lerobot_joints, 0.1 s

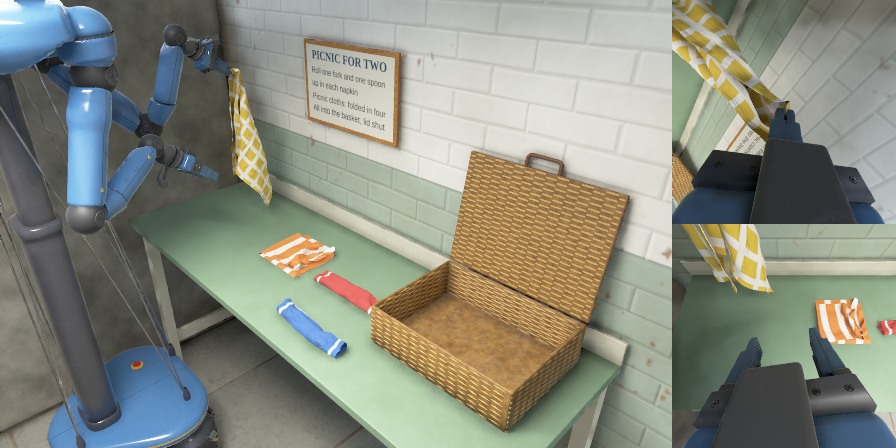R joints -30 -30 142 -24 -68 20, 389 -133 1109, 76 1 -65, 12 -98 13, 69. L joints -30 40 121 -27 -111 126, 601 20 1398, 79 3 -61, 54 44 72, 3. Torso joints 837. Base. Camera -360 -1646 1772, 58 67 -47, 74 -67 -3
{"right_j1.pos": -30.4, "right_j2.pos": -29.7, "right_j3.pos": 141.8, "right_j4.pos": -24.2, "right_j5.pos": -68.1, "right_j6.pos": 19.9, "right_grip.pos": 74, "left_j1.pos": -30.3, "left_j2.pos": 39.9, "left_j3.pos": 121.1, "left_j4.pos": -26.9, "left_j5.pos": -111.2, "left_j6.pos": 125.7, "left_grip.pos": 3, "t1.pos": 837.3, "forward.pos": 0.0, "left.pos": 0.0, "turn_left.pos": 0.0}

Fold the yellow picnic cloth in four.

{"right_j1.pos": -30.5, "right_j2.pos": -29.8, "right_j3.pos": 141.8, "right_j4.pos": -24.2, "right_j5.pos": -68.2, "right_j6.pos": 19.9, "right_grip.pos": 74, "left_j1.pos": -30.3, "left_j2.pos": 40.4, "left_j3.pos": 120.7, "left_j4.pos": -26.4, "left_j5.pos": -111.8, "left_j6.pos": 134.3, "left_grip.pos": 4, "t1.pos": 837.4, "forward.pos": 0.0, "left.pos": 0.0, "turn_left.pos": 0.0}
